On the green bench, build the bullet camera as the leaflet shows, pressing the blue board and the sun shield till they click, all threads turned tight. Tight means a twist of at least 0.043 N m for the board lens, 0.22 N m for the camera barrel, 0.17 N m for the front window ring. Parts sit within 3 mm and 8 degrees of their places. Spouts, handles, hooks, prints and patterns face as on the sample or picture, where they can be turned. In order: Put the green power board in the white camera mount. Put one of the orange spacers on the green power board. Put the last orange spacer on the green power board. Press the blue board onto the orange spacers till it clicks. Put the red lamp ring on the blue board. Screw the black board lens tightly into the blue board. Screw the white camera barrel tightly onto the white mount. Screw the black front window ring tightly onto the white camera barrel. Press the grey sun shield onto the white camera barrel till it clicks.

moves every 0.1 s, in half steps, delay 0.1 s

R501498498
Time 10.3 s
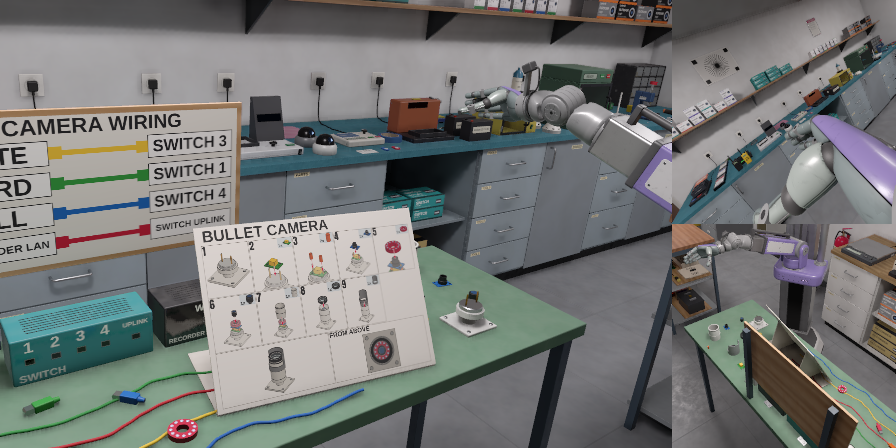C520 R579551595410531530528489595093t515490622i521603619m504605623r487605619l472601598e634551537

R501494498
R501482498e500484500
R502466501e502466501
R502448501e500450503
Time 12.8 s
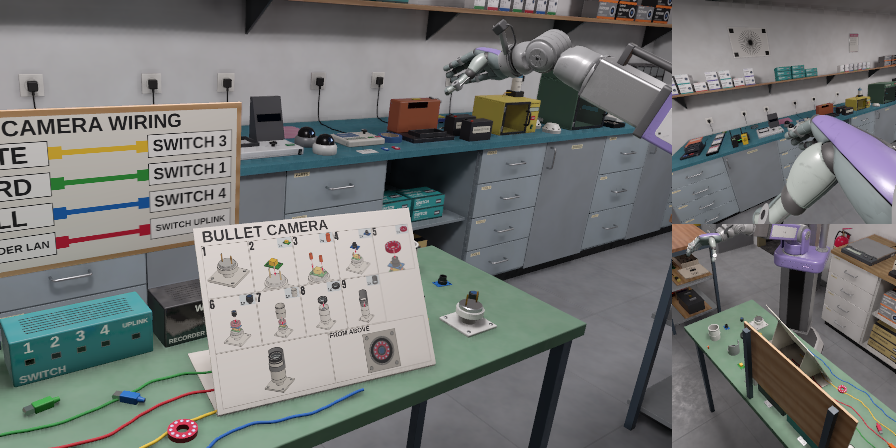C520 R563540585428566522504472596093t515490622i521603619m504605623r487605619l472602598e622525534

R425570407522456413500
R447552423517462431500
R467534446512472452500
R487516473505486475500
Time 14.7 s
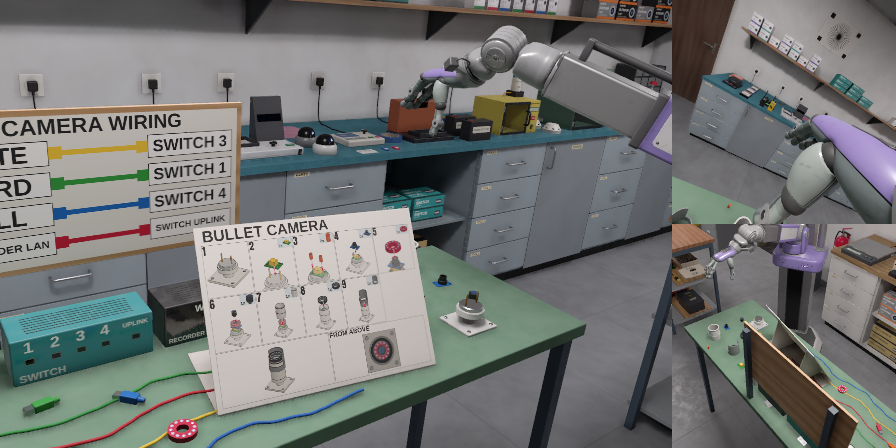C520 R549555565471594518455470584093t515490622i521603619m504605623r487605619l472602598e600524523

B497468533
B497462538
B497456544
B497451549
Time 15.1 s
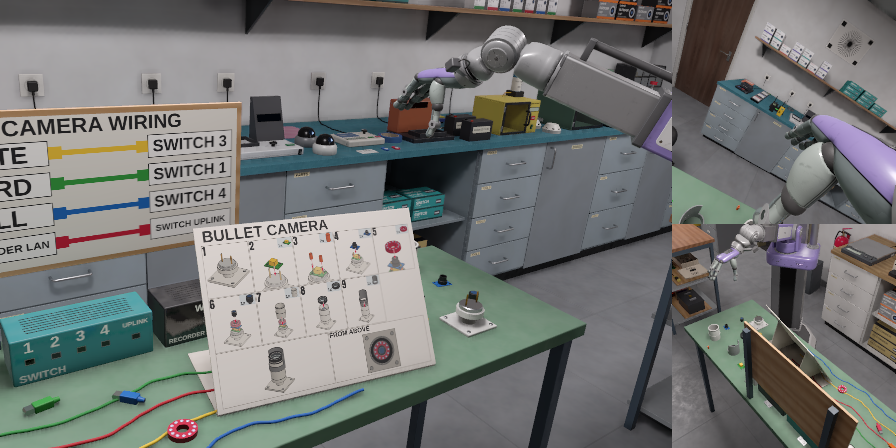C520 R545555560470594515447470579093t515490622i521603619m504605623r487605619l472602598e600524524

B496447553
B496442557
B496438561
B496434565
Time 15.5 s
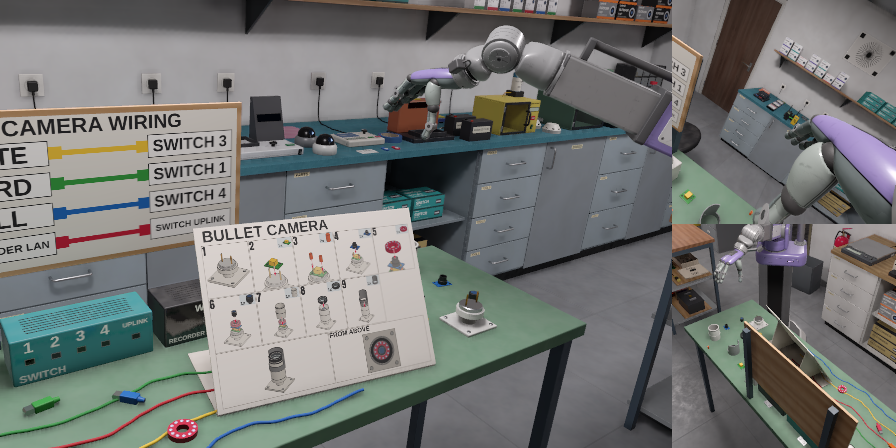C520 R540555552468594510435470570093t515490622i521603619m504605623r487605619l472602598e601524525

B496433567
B496430570
B496426574
B496424575
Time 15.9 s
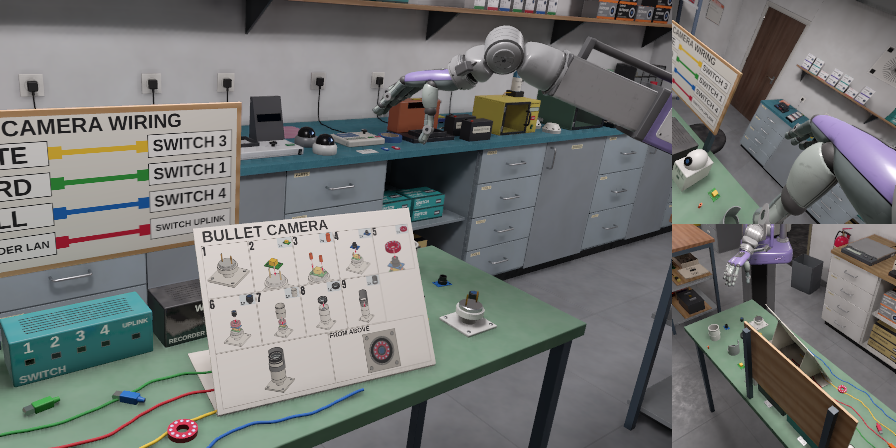C520 R536555541466594504423470556093t515490622i521603619m504605623r487605619l472602598e601524526

B497424575
B497423577
B496422578
B496422578
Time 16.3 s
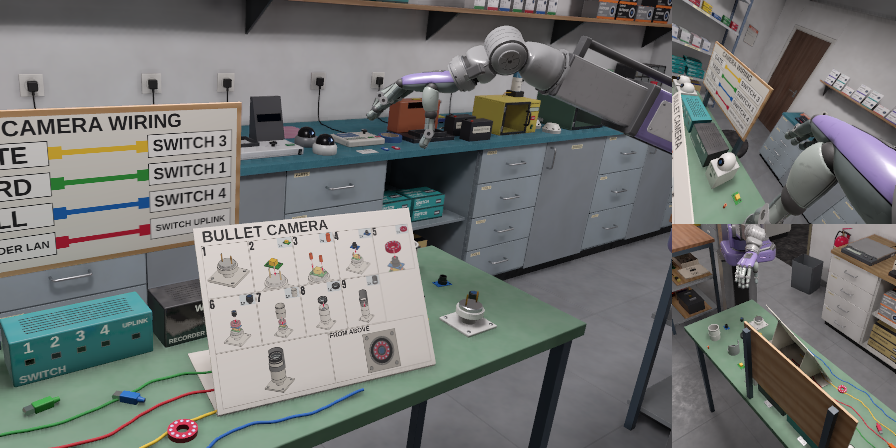C520 R534555528466594496412470538093t515490622i521603619m504605623r487605619l472602598e600524528

B496423577
B496423576
B496424575
B496427572
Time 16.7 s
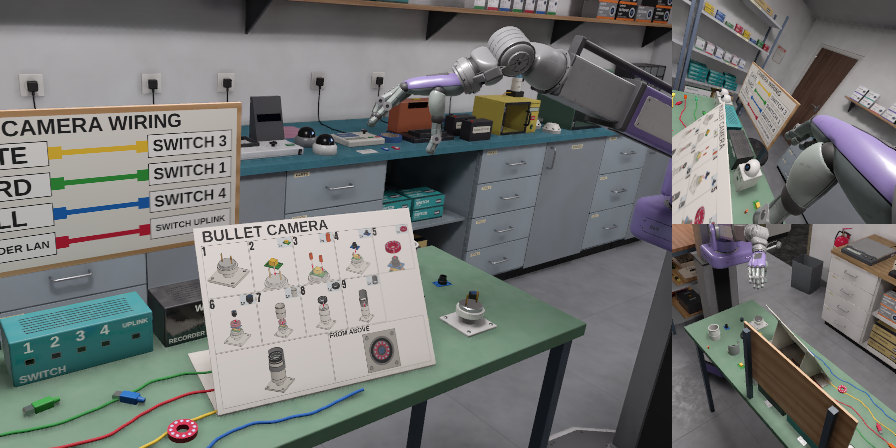C520 R535555515468594489406470517093t515490622i521603619m504605623r487605619l472602598e600524529

B497430570
B496433567
B496436564
B496440560
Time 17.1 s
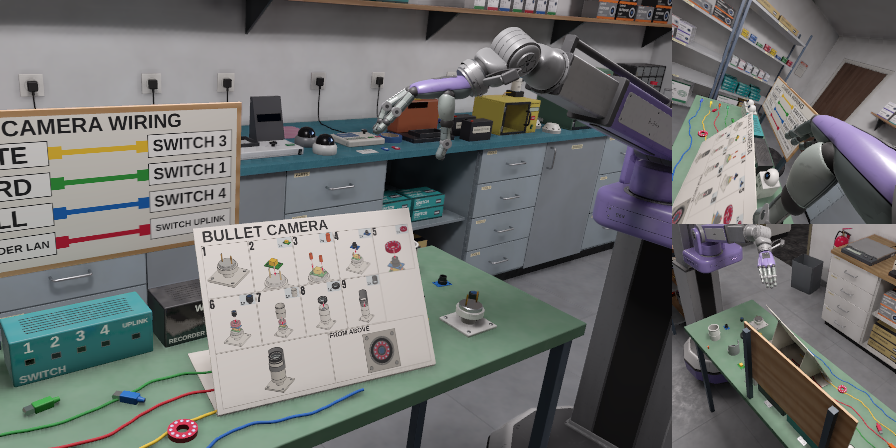C520 R538555504471594483405470498093t515490622i521603619m504605623r487605619l472602598e599524530

B497444555
B496449551
B496454546
B497458542
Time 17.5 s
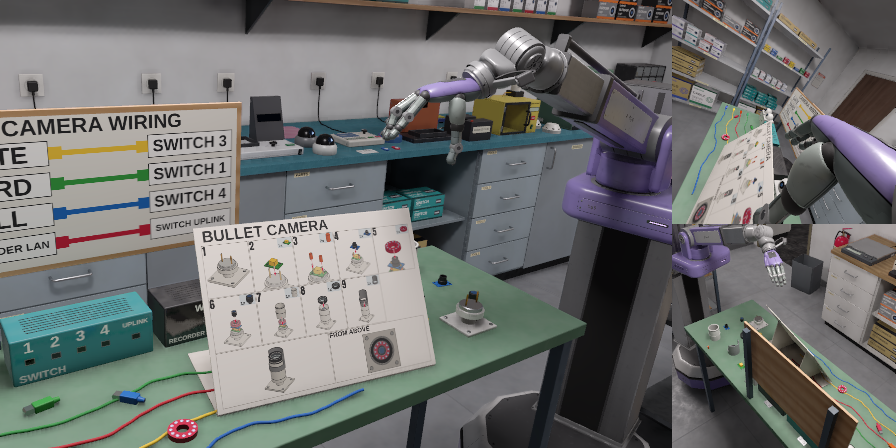C520 R542555496474594478406470483093t515490622i521603619m504605623r487605619l472602598e598524531

B497464536
B497469531
B497475525
B498481519
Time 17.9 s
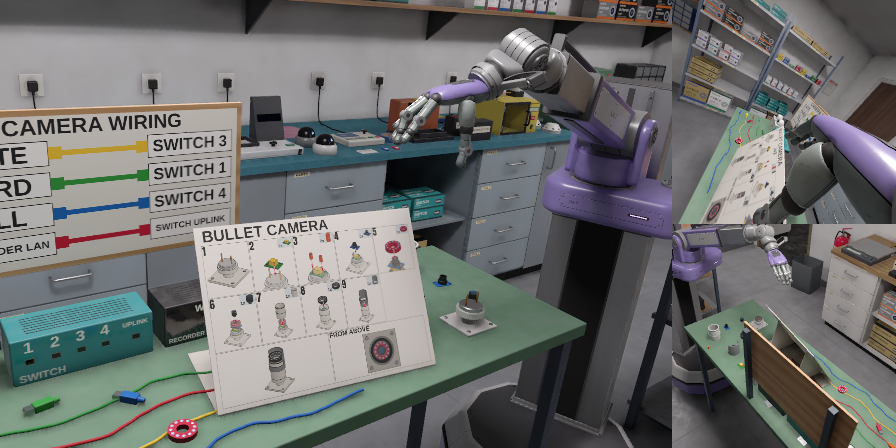C520 R545555491476594476408470475093t515490622i521603619m504605623r487605619l472602598e598524532

B499486514
B500493507
hold
hold
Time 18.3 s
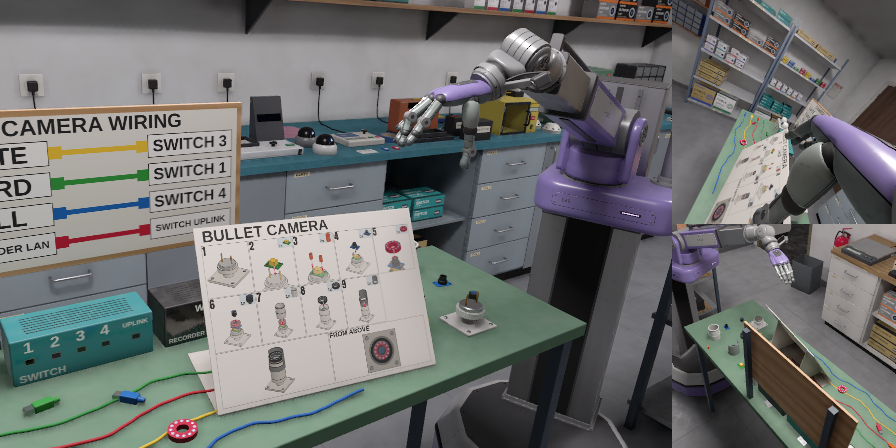C520 R547555489477594475409470471093t515490622i521603619m504605623r487605619l472602598e597524532

hold
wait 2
Rm500499500
Ri498500500m500488501r500493502l500499501
Ri496500500m500458493r500469502l501484506
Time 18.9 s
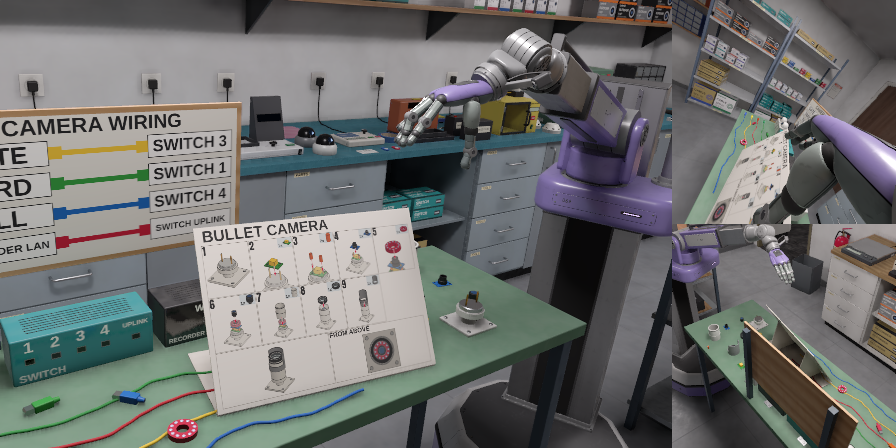C520 R547555489477594475409470471093t515490622i521603619m504605623r487605619l472602598e597524532

Ri495500500m501445481r502440484l505455503
Rm502451469r503438461l508440484
Rr501461458l508453470
Rm501490486r501488476
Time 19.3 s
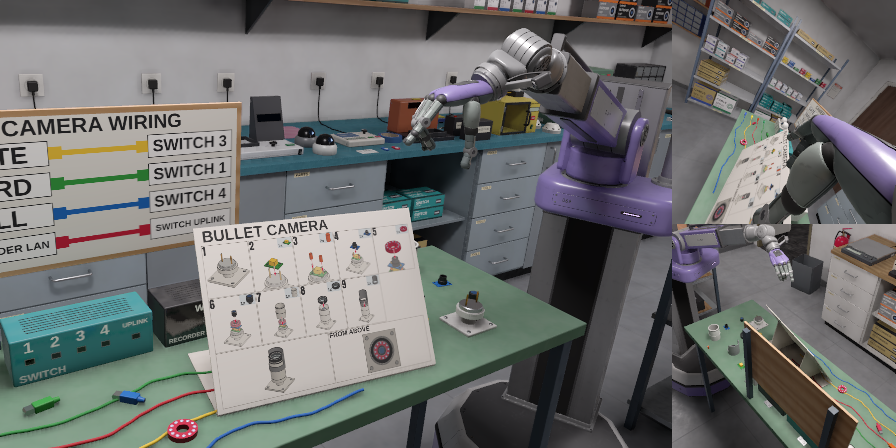C520 R547555489477594475409470471071t515490622i516603619m505548605r489545605l477556601e597524532

Rm501496493r501498494l502493484
Rm500498494r501499497l502498496
R495502509502494501500t500504500i500497501l502499495
R487508518505486504500t500507500i499494502l502499497
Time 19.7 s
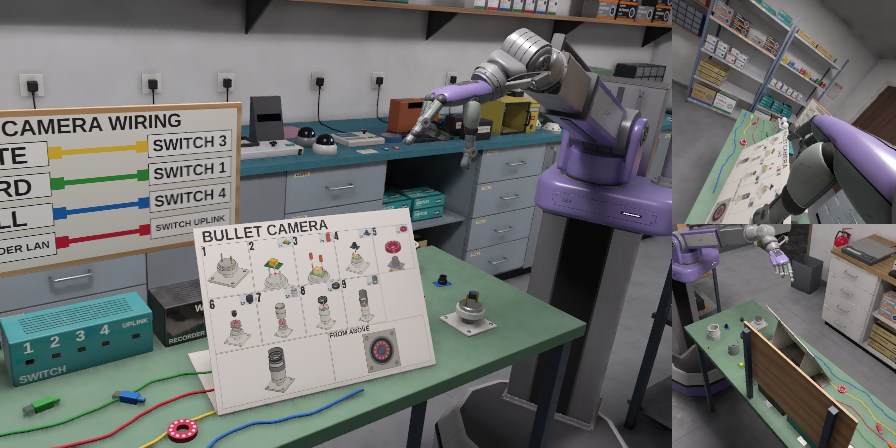C520 R547555489477594475409470471065t515490622i516603619m506537589r491532581l480533574e597524532

R473522535508472509500t500510500i499491502
R457538550512456513500t500510500i500490503l501500499
R445556564515444516500t500509496i500491498
R438568573517436517500t500511489i500491493
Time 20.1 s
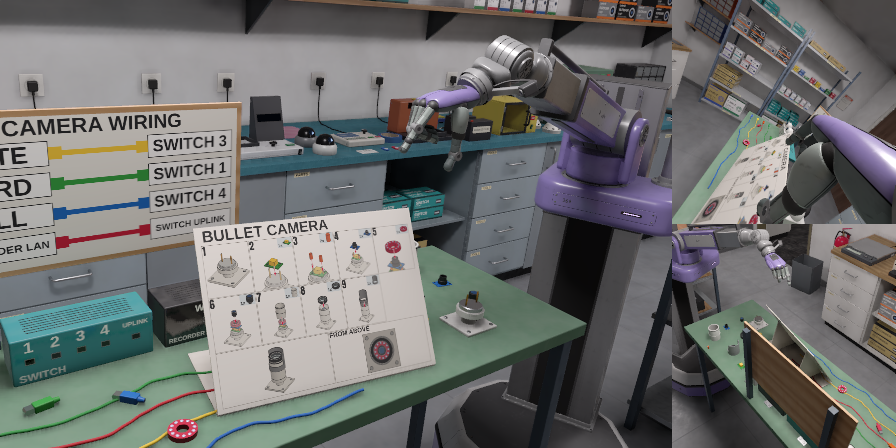C520 R543559494476594476417468455050t515500622i515594621m506537587r491531579l481532571e592528540

R437574577518434518500t500510487i500491487
R437576577520434517500t500508489i501491486
R436578575520434517500t501508493i502491491
R438580573520434517500t502509495i502490496
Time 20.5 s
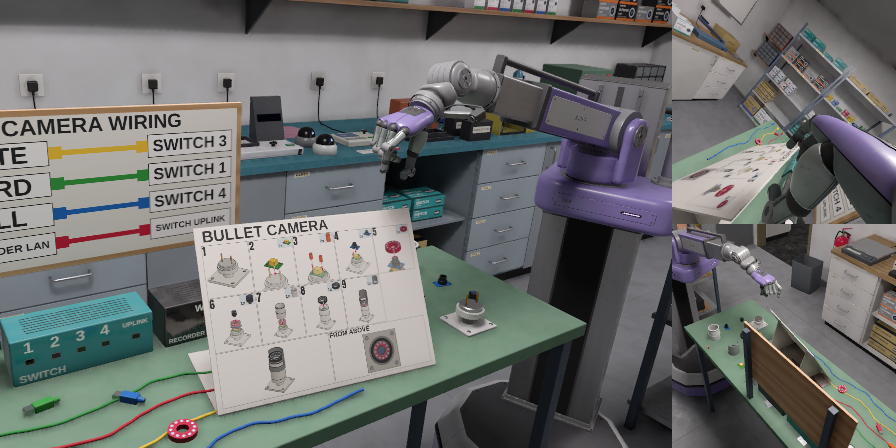C520 R531573508475594478448468421030t515514609i515581609m506537587r491531578l482532571e574540558

R439582571520434517500t501510497i501491499
R440582573520434517500t500505499i500497499m501499499r500500499
R442584571520436517500t501512496i502490495m501498496r500499497l501499497
R442584568520438514500t500500499i500498500m501500500r500500499l501500500
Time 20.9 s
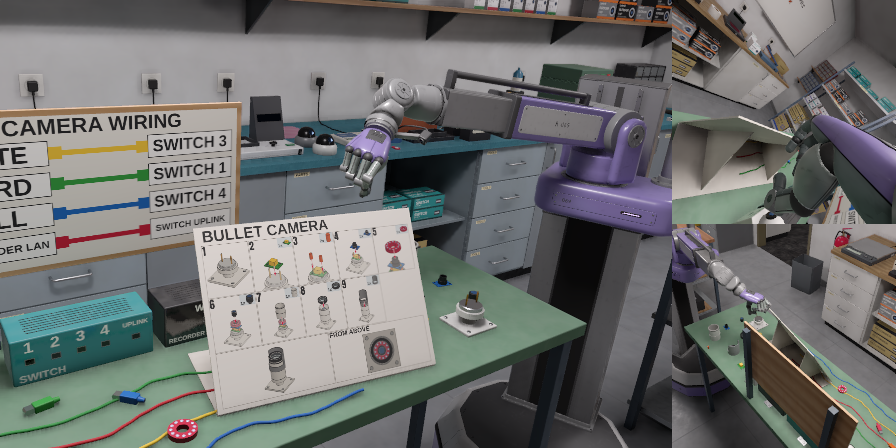C520 R519589522474594479490476403014t517524604i517571605m506536587r491531578l482532571e553550571

R442588568520438514500t500499500i500497500m500501501
R443588567520438514500t501507498i501491497m500500498r500500497l501500499
R448586561520444514500t500500501i499502501m499500501r500500501l500500501
R456580552518454510500t500498501r500500501
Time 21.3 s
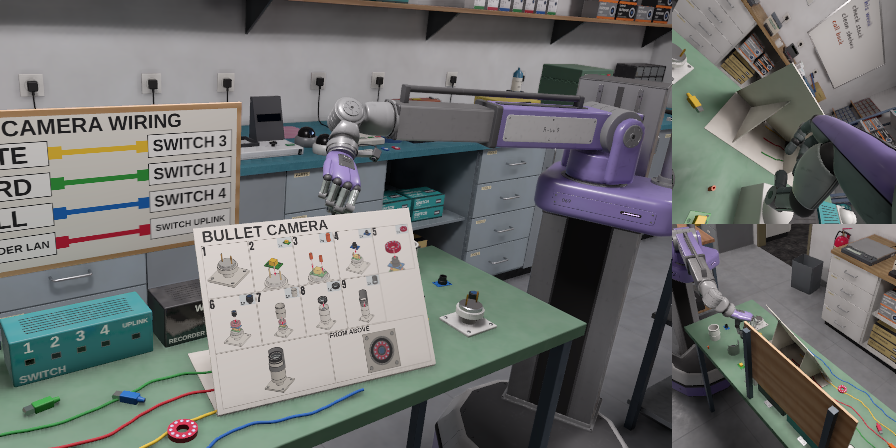C520 R507606535473594480532489406006t517529603i518564603m507536585r492531577l482532569e532561579

R469566539513466509500l500501502
R483546523507480504500i500502501
R494526510504490501500
hold
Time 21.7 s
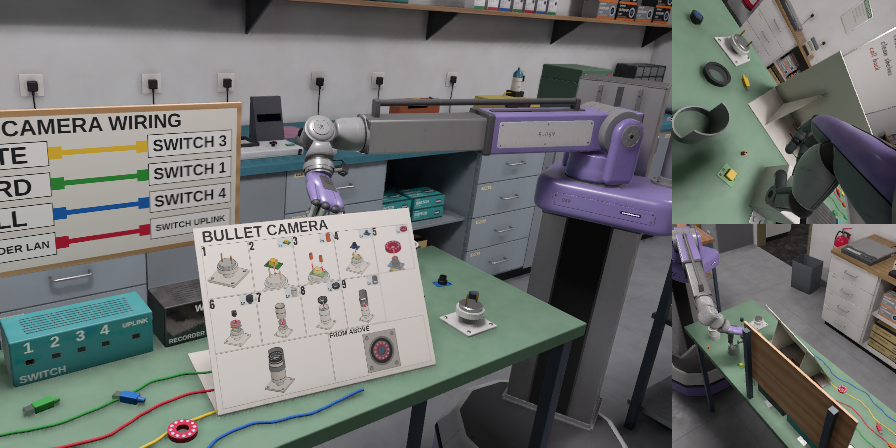C520 R501620543473594481555499416010t517527604i517569605m506536587r492531578l482532570e520571581

R502500501502500501500
hold
hold
hold
